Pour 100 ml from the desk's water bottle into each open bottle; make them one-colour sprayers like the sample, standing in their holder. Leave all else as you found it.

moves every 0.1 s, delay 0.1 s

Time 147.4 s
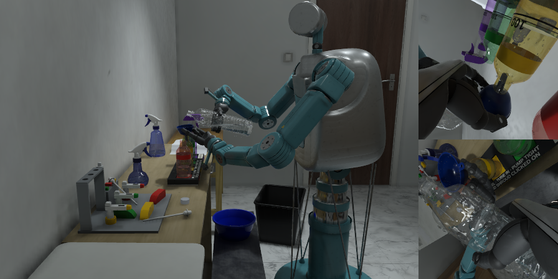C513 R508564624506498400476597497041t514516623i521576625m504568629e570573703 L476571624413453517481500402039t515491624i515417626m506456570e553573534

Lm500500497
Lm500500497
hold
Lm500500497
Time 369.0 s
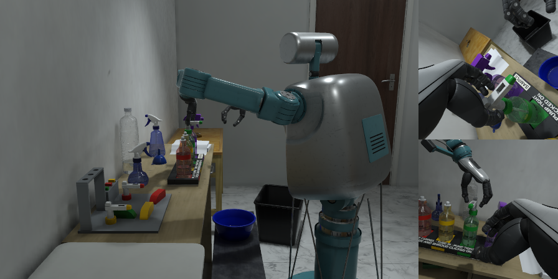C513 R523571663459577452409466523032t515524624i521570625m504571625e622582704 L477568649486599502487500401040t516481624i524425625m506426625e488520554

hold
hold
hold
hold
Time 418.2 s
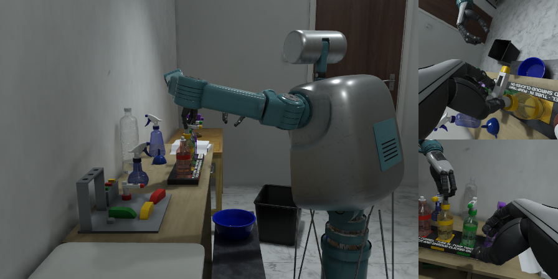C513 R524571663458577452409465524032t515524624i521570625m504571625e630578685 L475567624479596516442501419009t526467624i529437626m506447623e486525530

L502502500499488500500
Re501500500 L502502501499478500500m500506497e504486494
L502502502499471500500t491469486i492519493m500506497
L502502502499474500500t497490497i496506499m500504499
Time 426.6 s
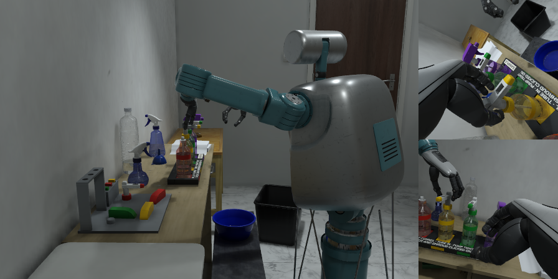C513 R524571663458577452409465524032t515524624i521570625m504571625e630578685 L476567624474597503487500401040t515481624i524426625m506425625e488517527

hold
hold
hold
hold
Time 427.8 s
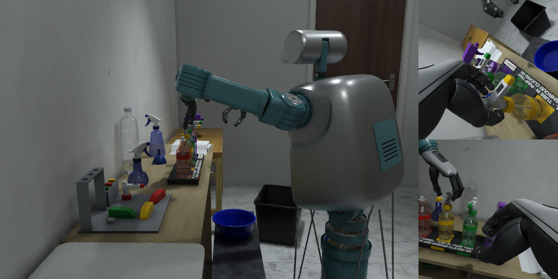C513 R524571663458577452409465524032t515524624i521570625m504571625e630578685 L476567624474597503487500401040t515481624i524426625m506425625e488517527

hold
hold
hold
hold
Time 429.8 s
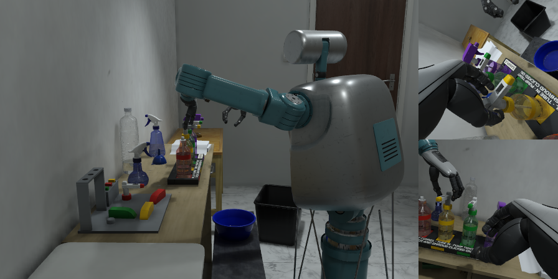C513 R524571663458577452409465524032t515524624i521570625m504571625e630578685 L476567624474597503487500401040t515481624i524426625m506425625e488517527

hold
hold
hold
hold
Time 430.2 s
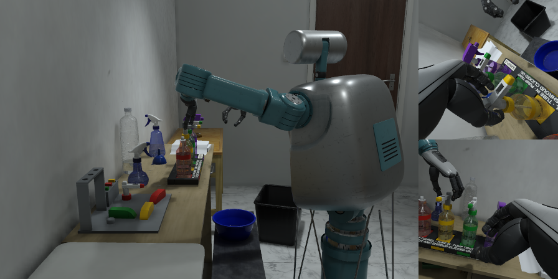C513 R524571663458577452409465524032t515524624i521570625m504571625e630578685 L476567624474597503487500401040t515481624i524426625m506425625e488517527

L500490499
L498478497t500498500i500502500m500502500
L490468486498499498500t500496500i500501500m500501500
L480469473496498496500t501486498i499506499m500506499e504494484
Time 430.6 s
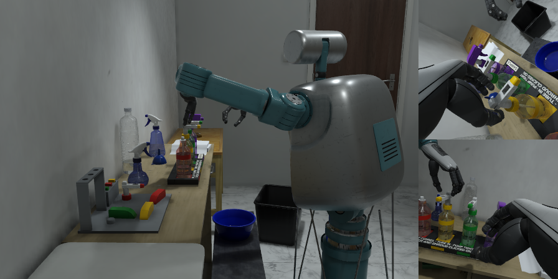C513 R524571663458577452409465524032t515524624i521570625m504571625e630578685 L475560622475597502488499401038t515479624i524427625m506426625e489516526

L470484460496497495500t500499500i500500501m501500500e502502477
L464504452496497494500t500491498i500505499m500505499e500513471
L462520449496497493500t499506501i501498501m500499501e499520470
L463527449496498493500i500499500
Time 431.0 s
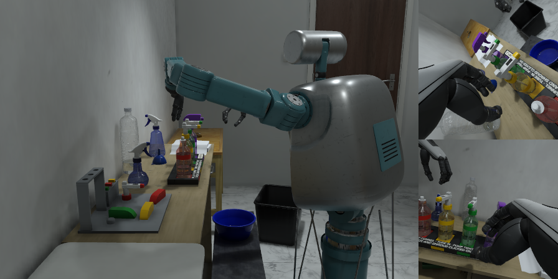C513 R524571663458577452409465524032t515524624i521570625m504571625e630578685 L462559603484599496492495400027t516472623i524430625m506430624e489520514

L465530451497498493500
L465532452498498494500
L465533452499499494500
L466533452500499495500t500501500
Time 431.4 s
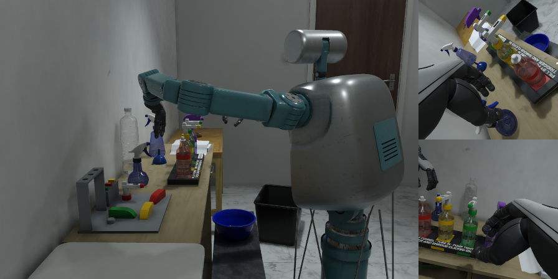C513 R524571663458577452409465524032t515524624i521570625m504571625e630578684 L448572582493600494493494400035t515478624i524428625m506428625e490530505

L466534452501499496500
L466534453502499497500e501511493
L467534454503499497500
L470530458503498498500
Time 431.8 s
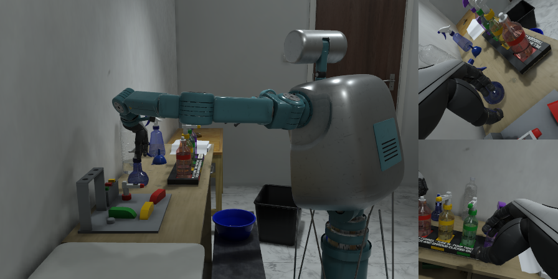C513 R524571663458577452409465524032t515524624i521570625m504571625e630578684 L435586561499600497494497400035t515478624i524428625m506428625e491535502

L477524468
L485515479501499501500
L493507490
hold
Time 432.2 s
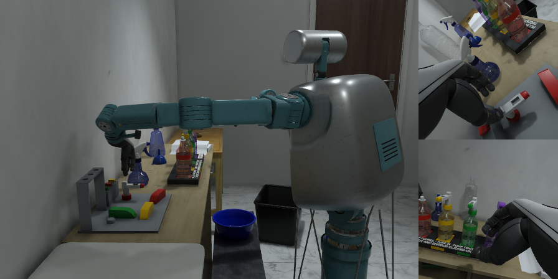C513 R524571663458577452409465524032t515524624i521570625m504571625e630578684 L428593551500600500496500400035t515478624i524428625m506428625e490538504

L499500499500500500500
L500500500
hold
hold
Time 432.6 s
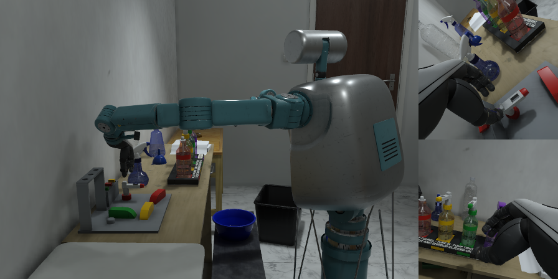C513 R524571663458577452409465524032t515524624i521570625m504571625e630578684 L428594551500600500496500400035t515478624i524428625m506428625e490539504

hold
hold
hold
hold
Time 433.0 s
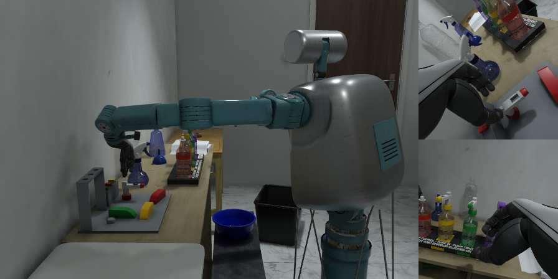C513 R524571663458577452409465524032t515524624i521570625m504571625e630578684 L428594551500600500496500400035t515478624i524428625m506428625e490539504

hold
L499501500
L499507500
L499514501
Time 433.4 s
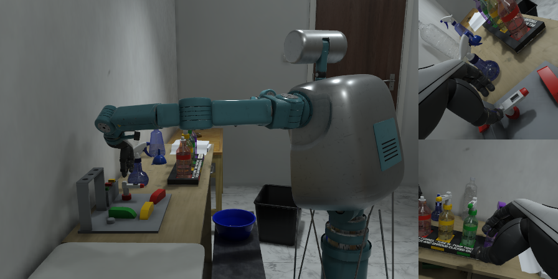C513 R524571663458577452409465524032t515524624i521570625m504571625e630578684 L428595551500600500496500400035t515478624i524428625m506428625e490539504

L499518501
L499518500
L499516500
L499514500
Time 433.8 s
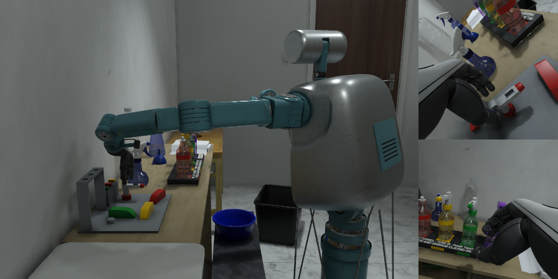C513 R524571663458577452409465524032t515524624i521570625m504571625e630578684 L428602551500600500496500400035t515478624i524428625m506428625e489541506

L500511500
L500509500
hold
hold
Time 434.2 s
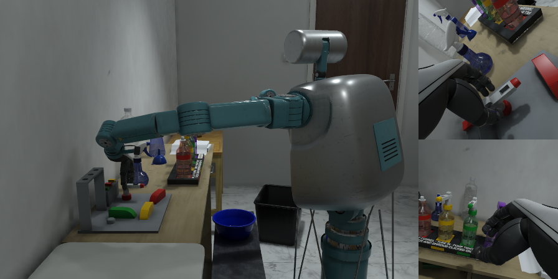C513 R524571663458577452409465524032t515524624i521570625m504571625e630578684 L427606551500600500496500400035t515478624i524428625m506428625e489543506

hold
L500500500t500495500i500504500m500505500
hold
Li500504500m500505500
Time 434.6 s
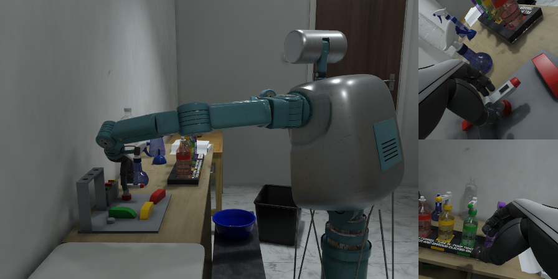C513 R524571663458577452409465524032t515524624i521570625m504571625e630578684 L427606551500600500496500400029t515475624i524431625m506431625e489543506

Lt500496500i500505500m500505500
Lt500496500m500505500
Li500505500m500505500
Lt500496500i500505500m500505500
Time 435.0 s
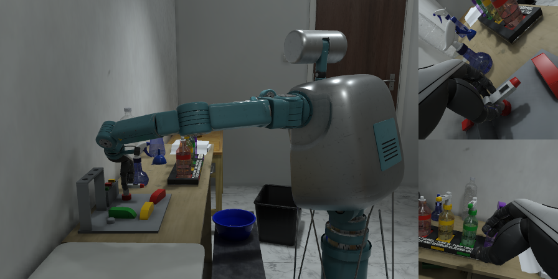C513 R524571663458577452409465524032t515524624i521570625m504571625e630578684 L427606551500600500496500400019t515471624i524436625m506437625e489543507

Lt500496500i500505500m500505500
Lt500496500i500505500m500505500
Lt500501500i500503500m501500500
Lt501493498i500502499m500503498
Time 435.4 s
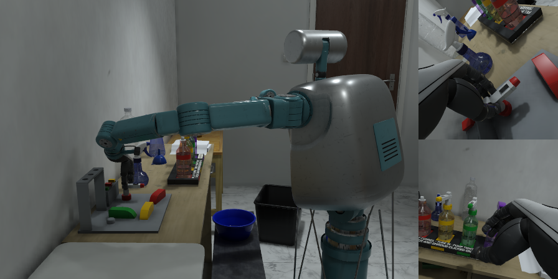C513 R524571663458577452409465524032t515524624i521570625m504571625e630578684 L427605551500600500496500400014t515470625i524440626m506441626e489543507

Lt501486496i499505498m500506497
Lt502480494i499507497m499509496
Lt502482494
Li498509497m499509496
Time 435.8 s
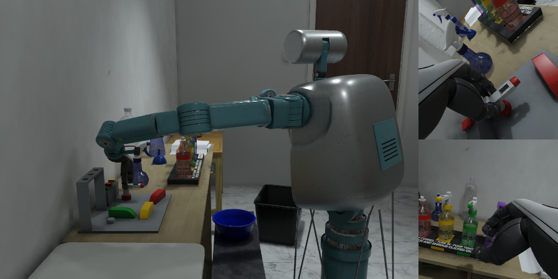C513 R524571663458577452409465524032t515524624i521570625m504571625e630578684 L427606551500600500496500400012t516467624i524440625m506441625e489543507

hold
Lt501483494
hold
hold
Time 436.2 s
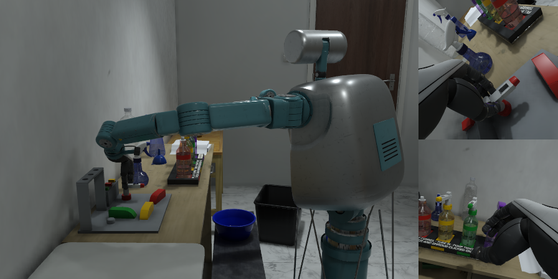C513 R524571663458577452409465524032t515524624i521570625m504571625e630578684 L427606551500600500496500400012t515467624i523440625m506441625e489543507

hold
hold
hold
hold
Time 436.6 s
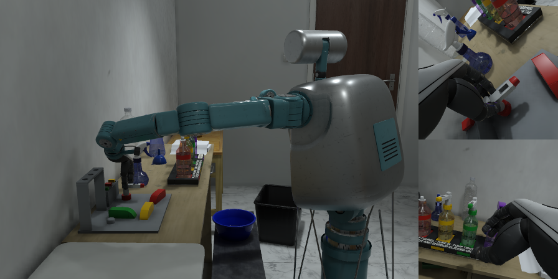C513 R524571663458577452409465524032t515524624i521570625m504571625e630578684 L427606551500600500496500400012t515467624i523440625m506441625e489543507

hold
hold
hold
hold
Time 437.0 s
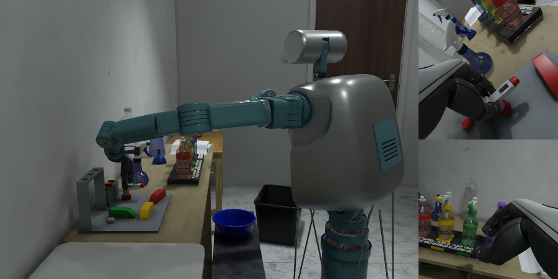C513 R524571663458577452409465524032t515524624i521570625m504571625e630578684 L427606551500600500496500400012t515467624i523440625m506441625e489543507

hold
hold
hold
hold
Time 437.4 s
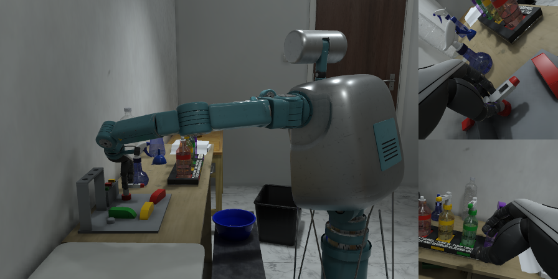C513 R524571663458577452409465524032t515524624i521570625m504571625e630578684 L427606551500600500496500400012t515467624i523440625m506441625e489543507

hold
hold
hold
hold
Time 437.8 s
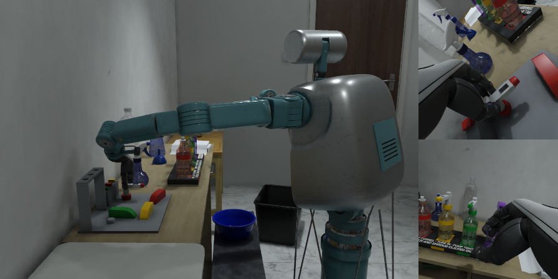C513 R524571663458577452409465524032t515524624i521570625m504571625e630578684 L427606551500600500496500400012t515467624i523440625m506441625e489543507

hold
hold
hold
hold
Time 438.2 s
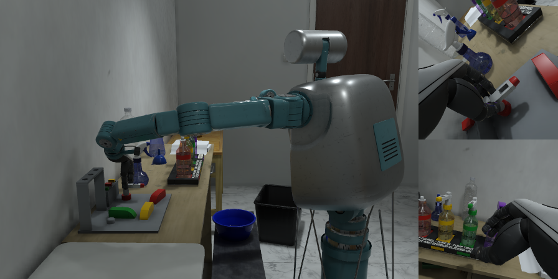C513 R524571663458577452409465524032t515524624i521570625m504571625e630578684 L427606551500600500496500400012t515467624i523440625m506441625e489543507

L500491500
L500482500
L500474500e501487497
L501469500499499499500
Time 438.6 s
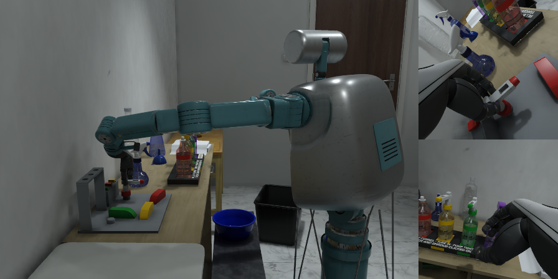C513 R524571663458577452409465524032t515524624i521570625m504571625e630578684 L427599551500600500496500400012t515467624i523440625m506441625e489540505

L506465499496496494500
L512463497491493489500
L519460497486487485500
L525458499481482484500
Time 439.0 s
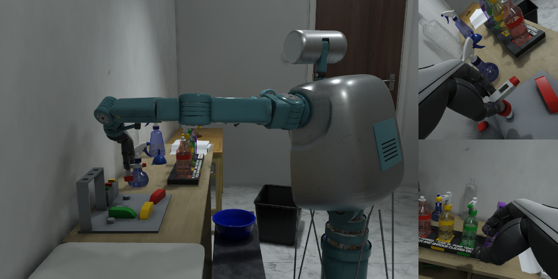C513 R524571663458577452409465524032t515524624i521570625m504571625e630578685 L433584550514598490506489401012t515467624i523440625m506441625e490534505

L529459503478477487500
L531461509478473492500
L532466516479470499500
L532471524482468504500
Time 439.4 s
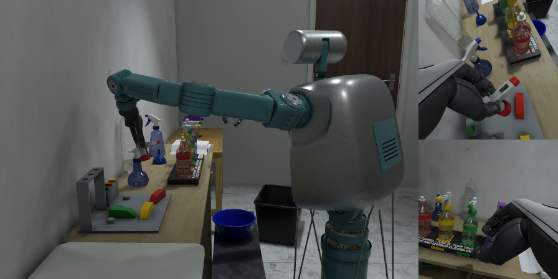C513 R524571663458577452409465524032t515524624i521570625m504571625e630578685 L446567553533589470537458417012t515467624i523440625m506441625e492526504

L532477533486467509500
L532482539491467513500
L532487545496467516500
L532490550501468519500
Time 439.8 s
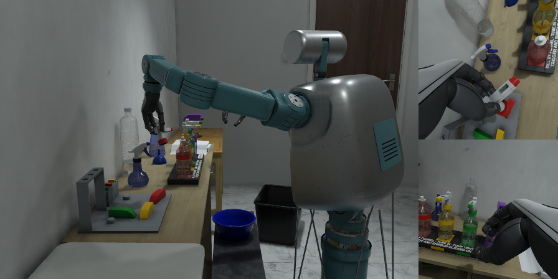C513 R524571663458577452409465524032t515524624i521570625m504571625e630578685 L458559569531591472577458451012t515467624i523440625m506441625e492520506

L532494553506470520500
L531496553509473520500
L527499547511477517500t500483494i499509497
L522500540512482515500
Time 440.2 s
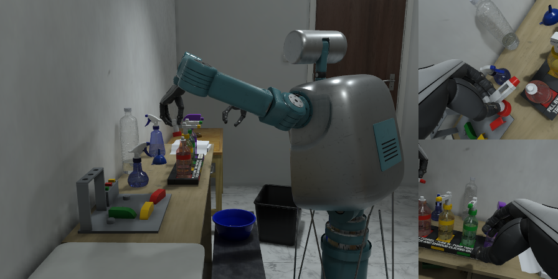C513 R524571663458577452409465524032t515524624i521570625m504571625e630578685 L470558591511599489598487483012t515467624i523440625m506441625e491512518

L515500528510487510500
L510500518506492506500
L504501508503496503500
hold
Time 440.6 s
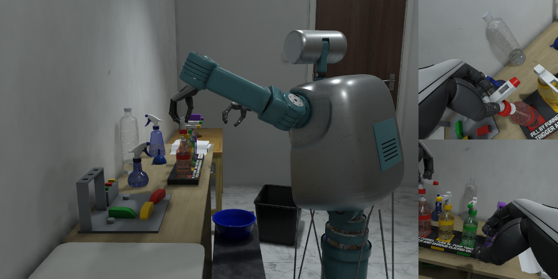C513 R524571663458577452409465524032t515524624i521570625m504571625e630578685 L474558601500600500600500495012t515467624i524440625m506441625e492509526

L500500500
hold
hold
hold
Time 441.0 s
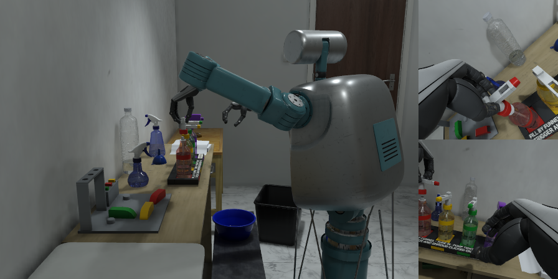C513 R524571663458577452409465524032t515524624i521570625m504571625e630578685 L474558601500600500600500495012t515467624i524440625m506441625e492509526

hold
hold
hold
hold
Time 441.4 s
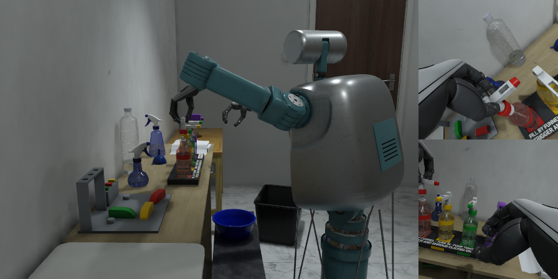C513 R524571663458577452409465524032t515524624i521570625m504571625e630578685 L474558601500600500600500495012t515467624i524440625m506441625e492509526

hold
hold
hold
hold
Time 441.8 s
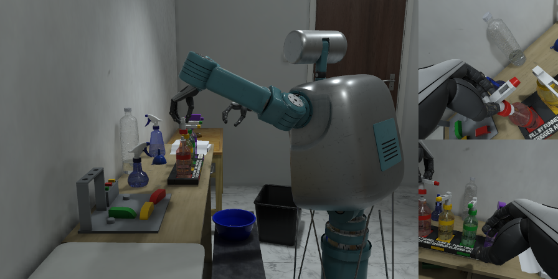C513 R524571663458577452409465524032t515524624i521570625m504571625e630578685 L474558601500600500600500495012t515467624i524440625m506441625e492509526

hold
hold
hold
hold
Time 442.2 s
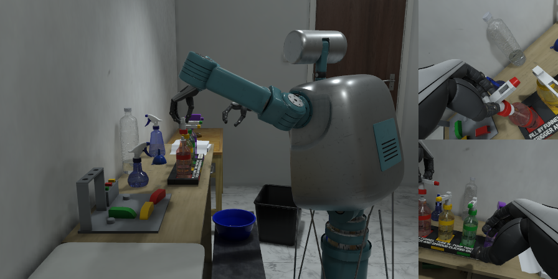C513 R524571663458577452409465524032t515524624i521570625m504571625e630578685 L474558601500600500600500495012t515467624i524440625m506441625e492509526

hold
Lt502483494
hold
hold
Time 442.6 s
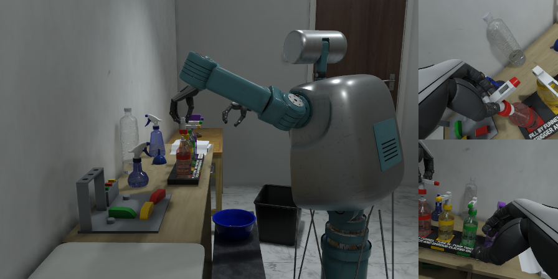C513 R524571663458577452409465524032t515524624i521570625m504571625e630578685 L474558601500600500600500495012t515467624i524440625m506441625e492509526

hold
hold
hold
hold
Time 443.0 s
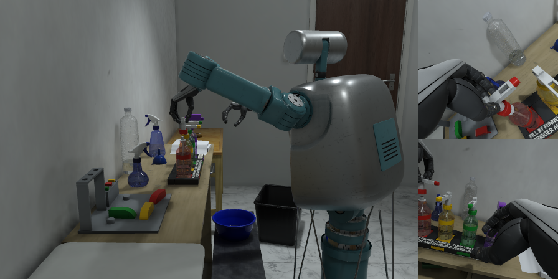C513 R524571663458577452409465524032t515524624i521570625m504571625e630578685 L474558601500600500600500495012t515467624i524440625m506441625e492509526

hold
hold
hold
hold
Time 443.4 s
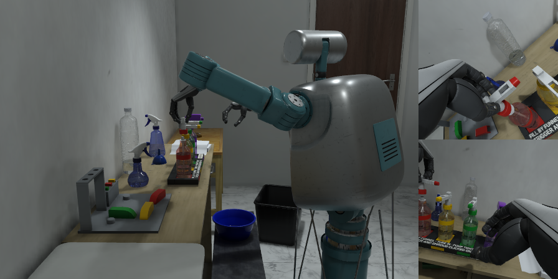C513 R524571663458577452409465524032t515524624i521570625m504571625e630578685 L474558601500600500600500495012t515467624i524440625m506441625e492509526

hold
hold
hold
hold
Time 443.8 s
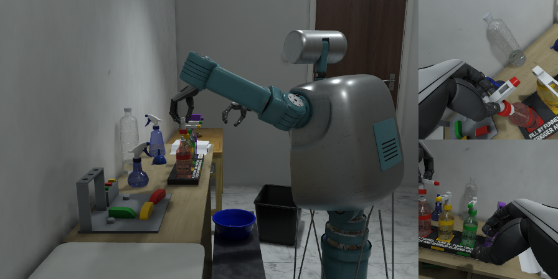C513 R524571663458577452409465524032t515524624i521570625m504571625e630578685 L474558601500600500600500495012t515467624i524440625m506441625e492509526

hold
hold
hold
hold
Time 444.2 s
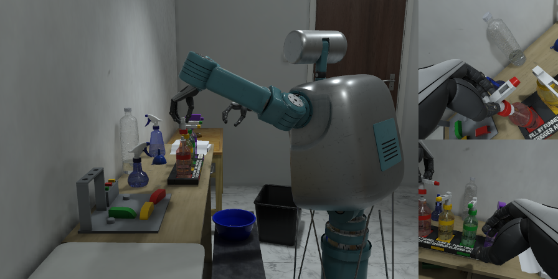C513 R524571663458577452409465524032t515524624i521570625m504571625e630578685 L474558601500600500600500495012t515467624i524440625m506441625e492509526

L499504500501501501500
L499508500502502501500
L499511499502502501500
L499511500
